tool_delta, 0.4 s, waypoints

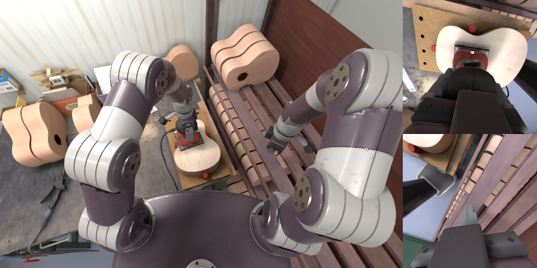R 264 641 316, 0 100 1, 52 -1 85, 0. L -63 695 438, 2 100 -1, 32 -2 -95, 80. Base. Camera 1660, 0 86 52, 100 0 0

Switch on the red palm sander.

R500500500500500500501 L469568504499498500490 B500500500
